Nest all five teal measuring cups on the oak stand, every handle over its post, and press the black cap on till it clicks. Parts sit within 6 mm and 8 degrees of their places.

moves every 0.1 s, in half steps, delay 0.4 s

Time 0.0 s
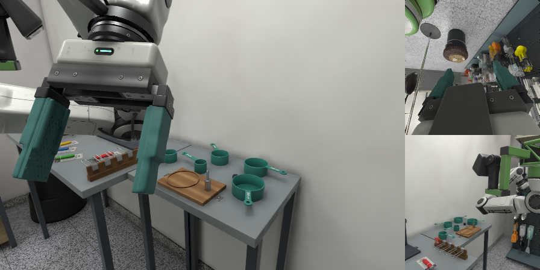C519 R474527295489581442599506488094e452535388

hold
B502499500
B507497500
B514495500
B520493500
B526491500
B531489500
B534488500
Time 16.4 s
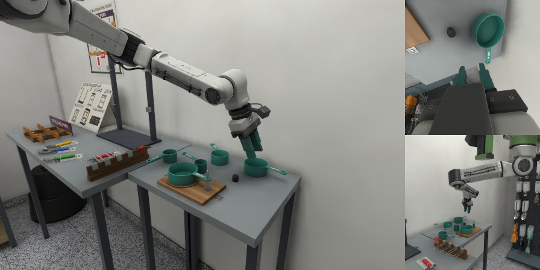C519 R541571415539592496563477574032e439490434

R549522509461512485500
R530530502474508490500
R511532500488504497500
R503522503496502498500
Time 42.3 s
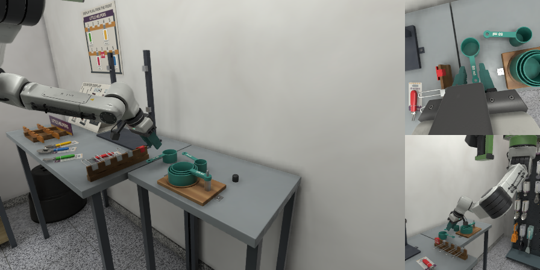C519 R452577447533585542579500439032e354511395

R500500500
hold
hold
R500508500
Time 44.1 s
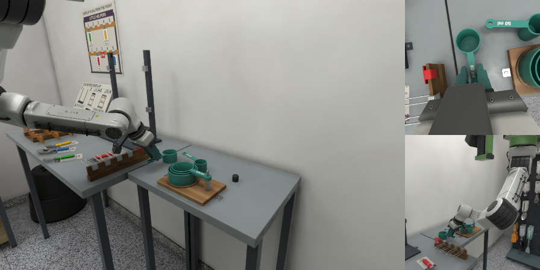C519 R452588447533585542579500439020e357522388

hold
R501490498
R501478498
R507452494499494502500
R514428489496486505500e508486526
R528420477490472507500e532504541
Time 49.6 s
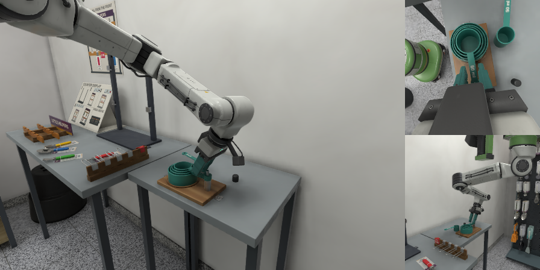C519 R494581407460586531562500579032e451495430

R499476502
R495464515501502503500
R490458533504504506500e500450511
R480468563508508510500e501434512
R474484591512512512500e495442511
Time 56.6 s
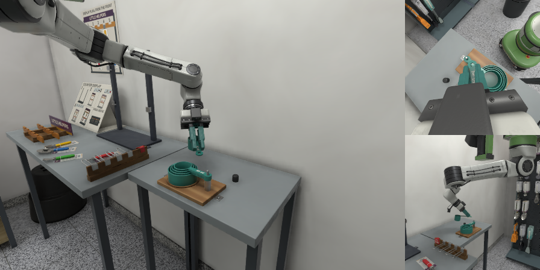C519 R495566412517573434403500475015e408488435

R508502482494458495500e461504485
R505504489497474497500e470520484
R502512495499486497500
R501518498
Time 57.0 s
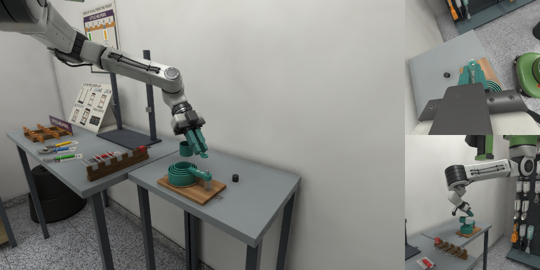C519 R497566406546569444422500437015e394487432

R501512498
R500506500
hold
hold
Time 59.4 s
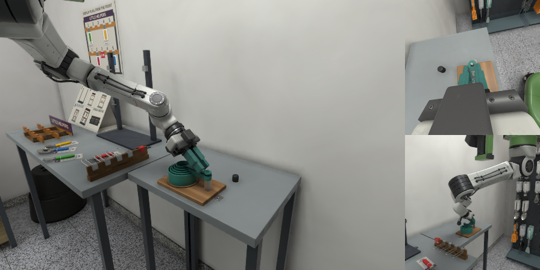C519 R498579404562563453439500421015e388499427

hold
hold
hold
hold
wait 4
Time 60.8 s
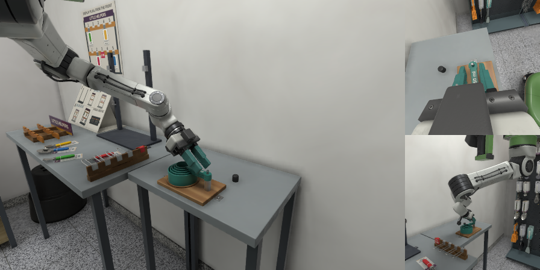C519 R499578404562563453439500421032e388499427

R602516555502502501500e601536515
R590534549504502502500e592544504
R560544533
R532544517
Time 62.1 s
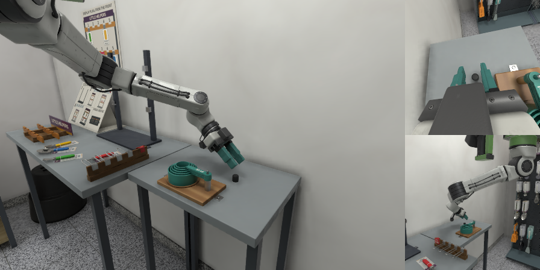C519 R527582419560565453439500421038e416507431

R499538497
R500548500
R500548500
R500536500502500501493
R498520499
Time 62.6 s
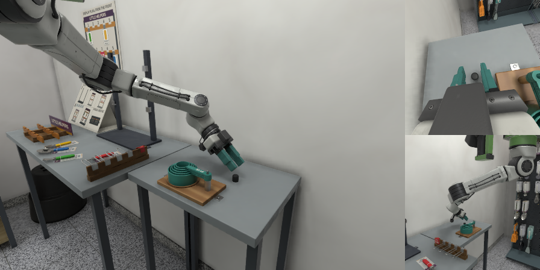C519 R527585419560565453439500421038e416508430

R500508500
hold
R500500500
R500500500500500500468
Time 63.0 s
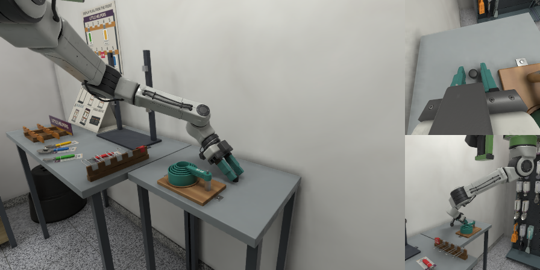C519 R527594419560565453438500421038e419514428

hold
hold
hold
R498498499
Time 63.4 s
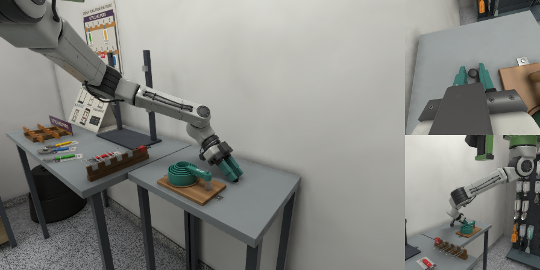C519 R527595419560565454439500421026e419515427

hold
hold
hold
R500492500
R499478497
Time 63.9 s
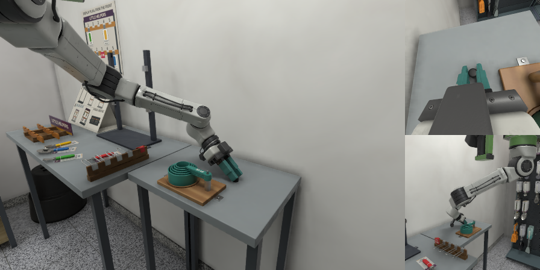C519 R527595419560565453439500421021e419515427

R487454490e473472512
R472430479e451454515
R448414459
R428412441
R419424433
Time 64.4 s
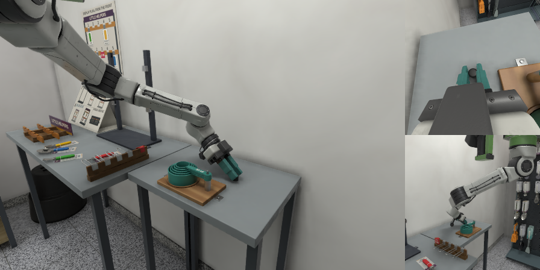C519 R527593419560565454439500421021e419513428

R422440434e424434499
R440468449
R460492467
R481510483
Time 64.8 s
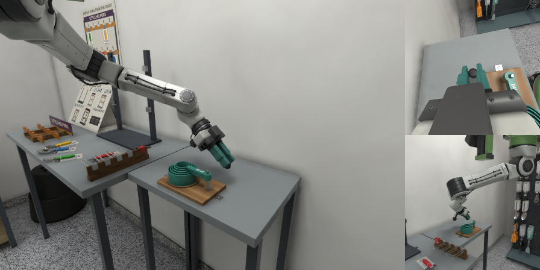C519 R517577411560566454439501421021e405499432

R494516493
R499514497
R500506500
hold
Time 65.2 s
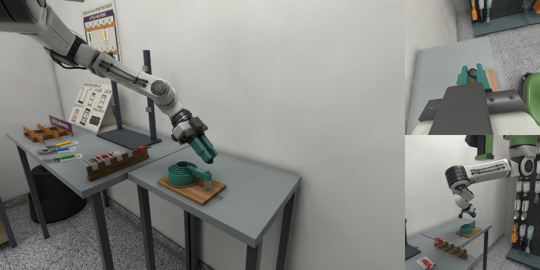C519 R504569401560565454439500421021e393489431

hold
hold
R500500500
hold
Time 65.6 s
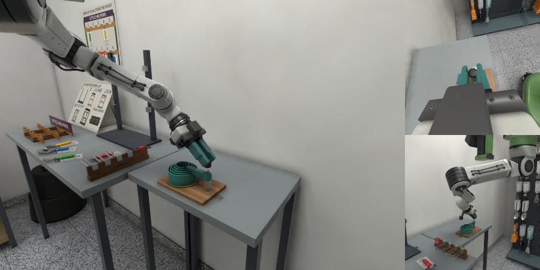C519 R503571400560565453439500421021e393491431

hold
R500502500
R500504500
R500510500
R500514500
R500516500
R501514498
R501510498
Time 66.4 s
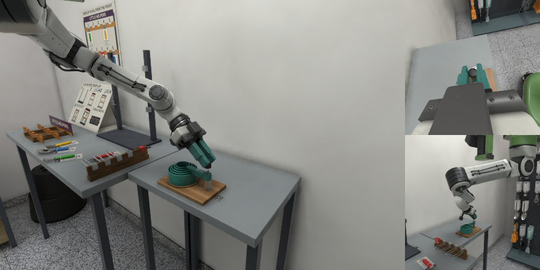C519 R503572400560565454439500421021e393491431

R500504500
hold
R500500500
hold
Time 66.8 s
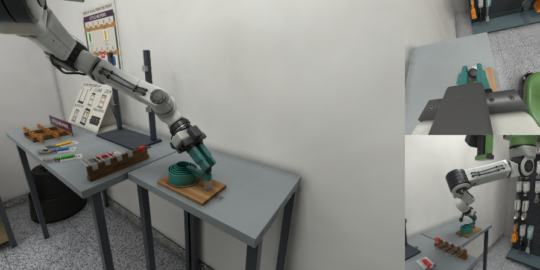C519 R503575400560565454438500421021e394493431

hold
R500502500
R500506500
R500512500
R500516500
R500520500
R500524500500500500500
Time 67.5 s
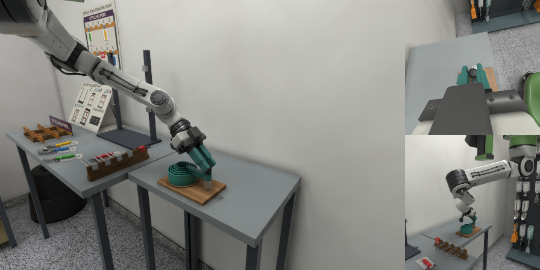C519 R503576400560565454439500421021e394494431

hold
R500526500
hold
hold
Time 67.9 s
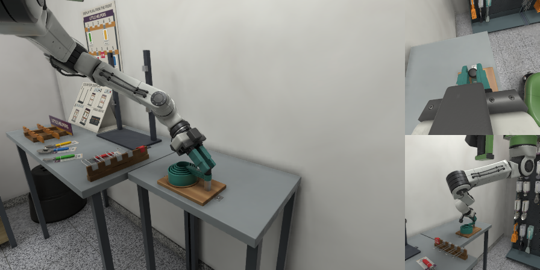C519 R503577400560565453438500421021e394495430

R500520500
R500514500
R501506498
R501500498
R501496498
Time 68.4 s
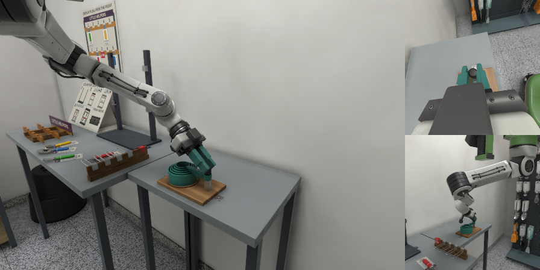C519 R503577400561563453439500421021e393496430

hold
R500494500
hold
hold
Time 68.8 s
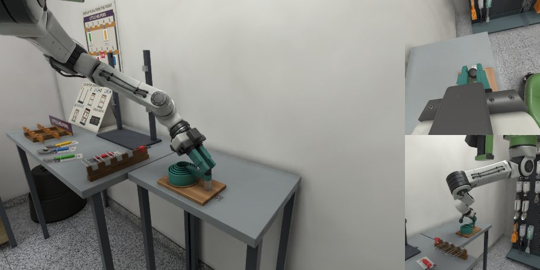C519 R503577400561564453439500421021e393495430

R500498500
hold
hold
hold
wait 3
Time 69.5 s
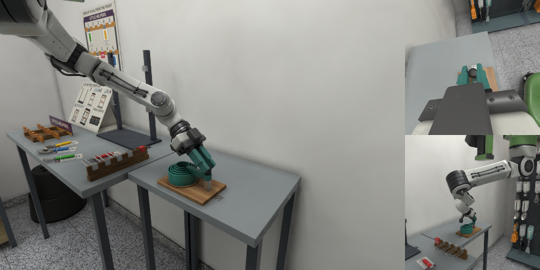C519 R503577400560565453439500421021e394494430

hold
R500500500500500500510
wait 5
R498498499500500500540
R498488499
R500474500
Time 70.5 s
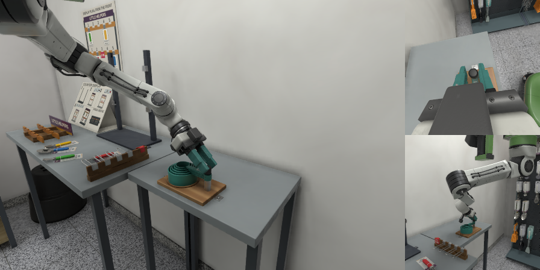C519 R503577400560565453438500421031e394494430

R499452502
R497432503e481458503
R487418509501500503500e462470492
R478418514e454474486
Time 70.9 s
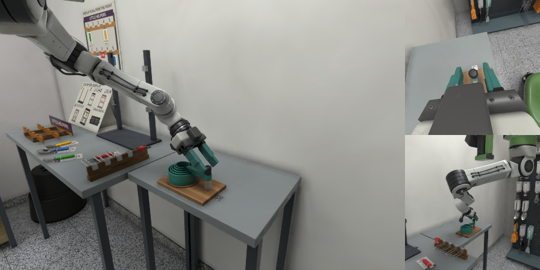C519 R503575400560565453438500421053e394494430

R475432517503500503500e456478485
R477450516e468482488
R486472511e479488493
R493488506e493496497
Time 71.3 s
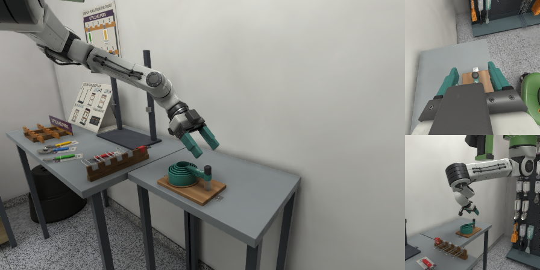C519 R501561402559566454439500421071e389486430

R500496500
hold
hold
hold
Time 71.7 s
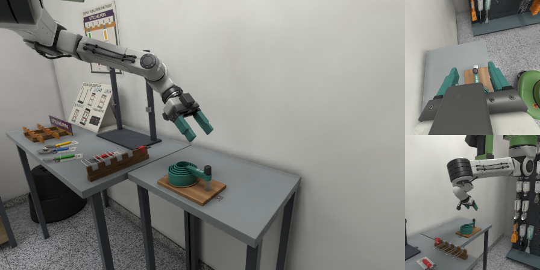C519 R497551404559567455439500421071e382482428

hold
hold
hold
hold
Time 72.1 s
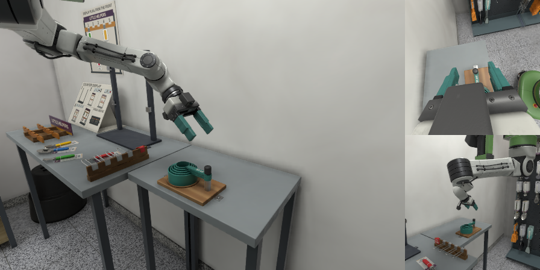C519 R497551404559567454439500421071e382482428

hold
hold
hold
hold
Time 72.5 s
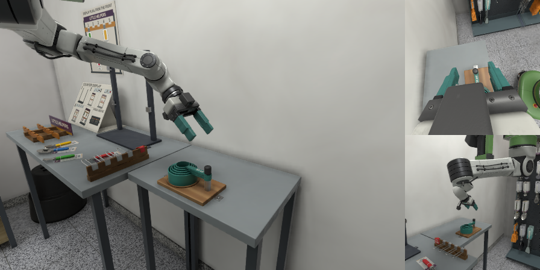C519 R497551404559567454439500421071e382482428

done
